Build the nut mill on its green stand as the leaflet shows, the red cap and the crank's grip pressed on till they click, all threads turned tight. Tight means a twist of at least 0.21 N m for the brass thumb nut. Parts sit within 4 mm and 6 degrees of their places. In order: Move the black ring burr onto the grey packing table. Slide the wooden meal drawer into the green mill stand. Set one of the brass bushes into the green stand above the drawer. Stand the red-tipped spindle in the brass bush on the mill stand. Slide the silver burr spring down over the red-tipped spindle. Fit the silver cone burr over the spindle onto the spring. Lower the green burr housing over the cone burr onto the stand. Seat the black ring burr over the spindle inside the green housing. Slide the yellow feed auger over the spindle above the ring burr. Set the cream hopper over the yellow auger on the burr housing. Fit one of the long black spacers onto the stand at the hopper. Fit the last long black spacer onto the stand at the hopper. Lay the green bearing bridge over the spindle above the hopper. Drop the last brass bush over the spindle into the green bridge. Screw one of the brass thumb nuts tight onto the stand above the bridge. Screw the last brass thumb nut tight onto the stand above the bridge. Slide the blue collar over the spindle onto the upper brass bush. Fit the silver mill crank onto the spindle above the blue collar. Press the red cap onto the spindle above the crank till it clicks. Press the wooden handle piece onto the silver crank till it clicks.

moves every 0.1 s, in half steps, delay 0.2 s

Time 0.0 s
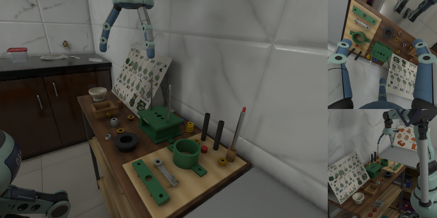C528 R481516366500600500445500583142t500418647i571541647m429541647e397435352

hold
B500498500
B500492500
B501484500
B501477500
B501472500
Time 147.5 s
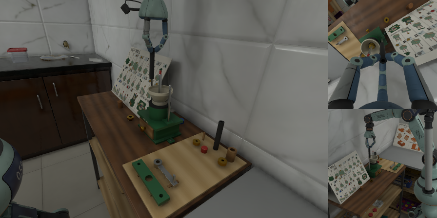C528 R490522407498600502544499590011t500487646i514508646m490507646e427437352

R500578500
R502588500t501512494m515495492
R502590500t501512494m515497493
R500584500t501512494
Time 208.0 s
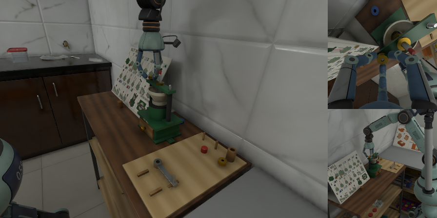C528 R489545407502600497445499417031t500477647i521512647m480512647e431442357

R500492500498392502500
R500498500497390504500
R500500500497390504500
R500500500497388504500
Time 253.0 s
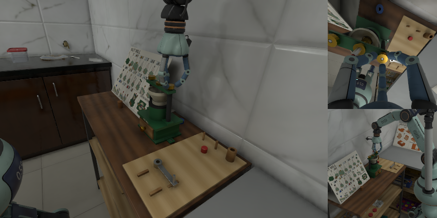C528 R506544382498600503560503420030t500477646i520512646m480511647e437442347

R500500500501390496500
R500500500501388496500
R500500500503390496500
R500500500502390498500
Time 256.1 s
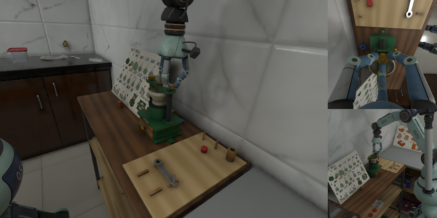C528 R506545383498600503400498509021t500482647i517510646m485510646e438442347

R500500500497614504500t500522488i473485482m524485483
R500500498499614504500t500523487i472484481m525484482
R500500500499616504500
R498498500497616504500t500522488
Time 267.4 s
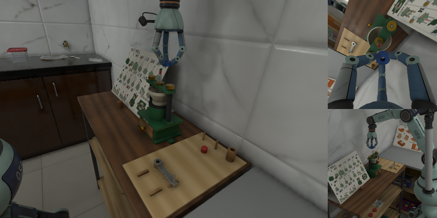C528 R502528394500600500579499562028t500479646i520512646m482509646e431439349

hold
hold
Rt500514493m516489491
hold
hold
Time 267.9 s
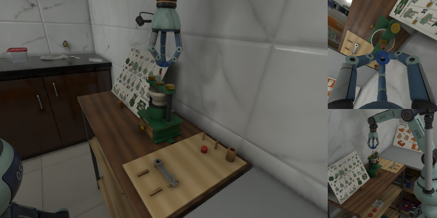C528 R501528393500600499579500561028t500479646i520512646m482509646e431438349

hold
hold
R498500502
R495504503502496502500
R493506503502494502500i484488492
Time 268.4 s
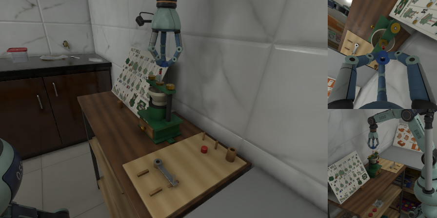C528 R501528393500600499579500561028t500479646i520512646m482508646e431438349

R493508503500494502500
R493508505500494502500
R493508505500494502500
R493506505500494502500
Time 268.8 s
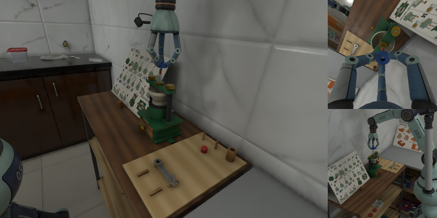C528 R499530394498600500576501565028t500479646i520512646m482508646e431439349

R493508503
R496510501502498500500
R498510500
R500510500
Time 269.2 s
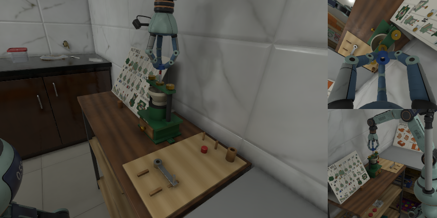C528 R498532394498600500574502567028t500479646i520512646m482508646e431439350

R500512500
R500512500
R500510500
R500508500
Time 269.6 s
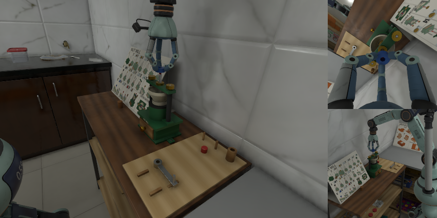C528 R498534394498600500574501567028t500479646i520512646m482508646e432439350

R500506500
R500504500
R500504500
R500506500
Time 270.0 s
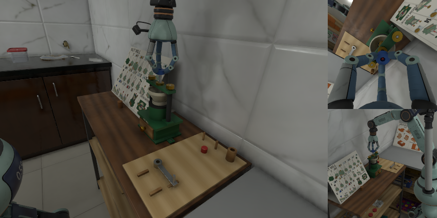C528 R498536394498600500574501567028t500479646i520512646m482508646e432440350

R500510500
R500512500t500515493i485487492
R500508500
hold
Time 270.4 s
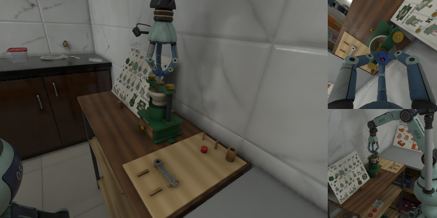C528 R498538394498600500574501567028t500479646i520512646m482508646e433440350

hold
R500510500
R500520500
R500524500
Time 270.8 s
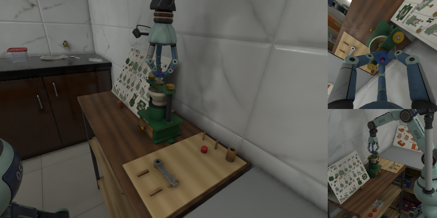C528 R498539394498600500574501567028t500479646i521511646m482509646e433440351

R500520500498500500500t500511495i488491494m512492494
Rt500504498i496497498m504497498
R500502500t500499500i501500500m499501500
Rt500497500i503501500m497502500
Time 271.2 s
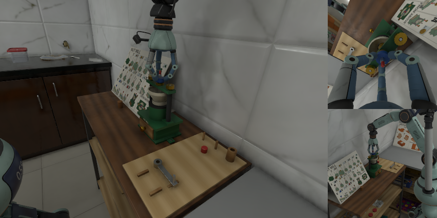C528 R498543394498600500574502567029t500478646i521511646m482509646e434442352

Rt500496500i504502500m496502500
hold
Rt500498500i501501500m497502500
Rt500498500i500501500m497503500
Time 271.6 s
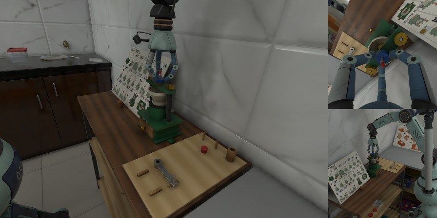C528 R498543394498600500574502567038t500474646i525513646m478511646e434442352

hold
Rt500498501m499502501
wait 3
R500484500
R501466496t500501500i499500500
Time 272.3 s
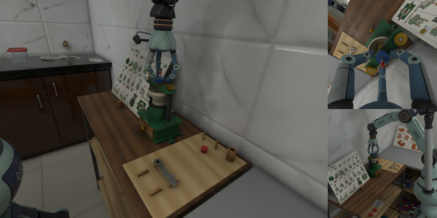C528 R498543394498600500574502567042t500471647i525514647m475514647e434441352

R501446484
R504436468500502500500
R509454443500506500500
R511480421500506500500
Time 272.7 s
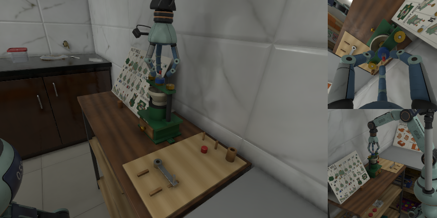C528 R498534392498600500574502567041t500472647i524514646m475514647e431438348

R512510409500506498500
R512536409500508498500
R510560418498508500500
R510574429498506500500
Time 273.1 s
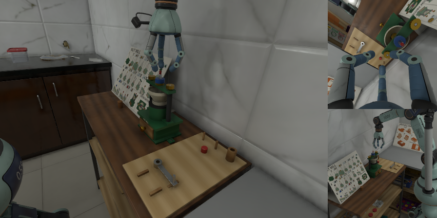C528 R500532375499600501577501564041t500472647i524514646m475514647e428435341

R511582435498504500500
R509584434498504498500
R509582434500506498500
R509582434500506498500
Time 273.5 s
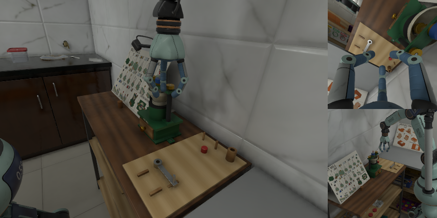C528 R502548359499600500580501560041t500472647i524514646m475514647e435437338

R509582434
R508582436498504500500
R506578446498506500500
R504572456500504498500
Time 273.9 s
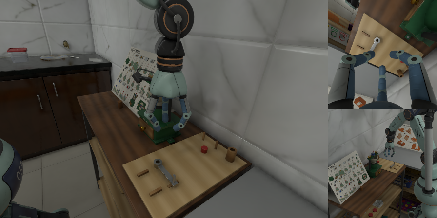C528 R504566345499600500582500558041t500472647i524514646m475514647e444443335

R503556474500502498500
R502536492
R500518500
hold
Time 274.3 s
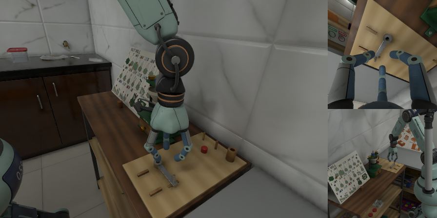C528 R504580337500600500583500555041t500472647i524514646m475514647e451450333

hold
hold
hold
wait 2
R504514501
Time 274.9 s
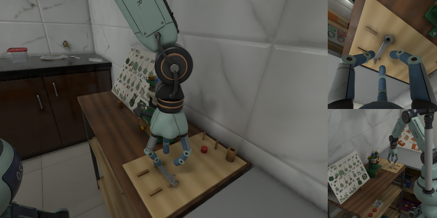C528 R504581337500600500583500555041t500472647i524514646m475514647e451450333

R506530501
R506542501
R502546500
R500540500
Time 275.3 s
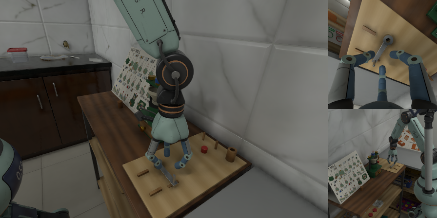C528 R505587337500600500583500555041t500472647i524514646m475514647e455454334

R500530500t500506500i496497500m505497500
R500518500
Rt500506500i496497500m505497500
Rt500506500i496498500m505497500
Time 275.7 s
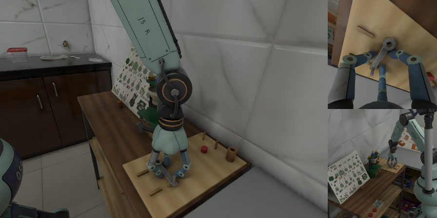C528 R505594337500600500583500555033t500476647i521512647m478512647e459458334

Rt500506500i496498500m505497500
Rt500506500i496498500m505497500
Rt500500499i500499500m506497499
Rt500504498i497497499m504497498
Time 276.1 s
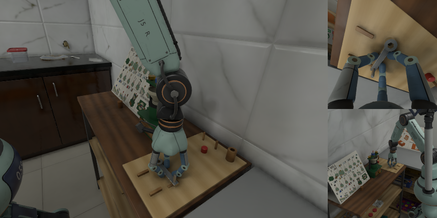C528 R505594337500600500583500555024t500481648i518511647m483510648e459458334

Rt500509496i492494496m508494495
Rt500514494i487492493m510492493
Ri489492493
Ri492493495m509492494
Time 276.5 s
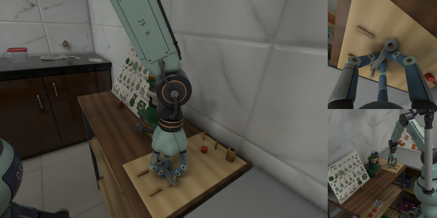C528 R505594337500600500583500555016t500482647i512509645m489509645e459458334

Ri494493496
hold
hold
R500484500
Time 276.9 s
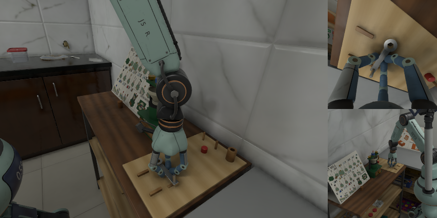C528 R505594337500600500583500555012t500482647i508509643m493509643e459458334

R500464502
R501442516
R502424533
R503412545500502500500
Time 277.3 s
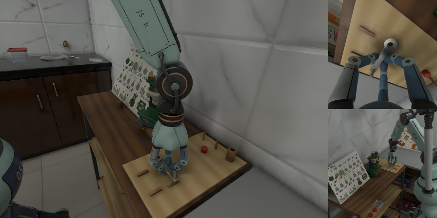C528 R505587339500600500583500555012t500482647i508509643m493509643e455453334

R503410549
R504408552
R504410552500502502500
R504408552
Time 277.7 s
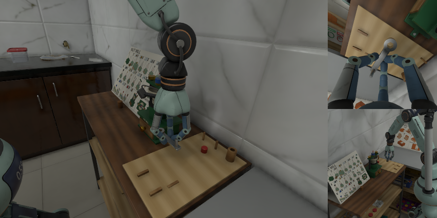C528 R506567349500600500584500555012t500482647i508509643m493509643e444444337

R504410552502502500500
R504410552
R504408554500502500500
R505414560
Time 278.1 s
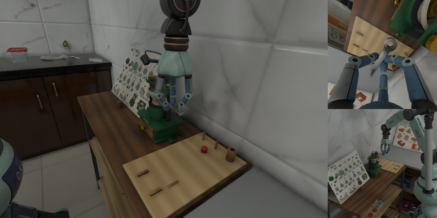C528 R507547360500600500585500553012t500482647i508509643m493509643e436439339

R505424566500502502500
R506444574
R506466576502502500500
R505486560
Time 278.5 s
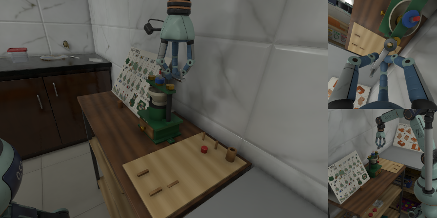C528 R509531375500600500585500552012t500482647i508509643m493509643e434438343

R503496539500502500500
R500500518
hold
hold
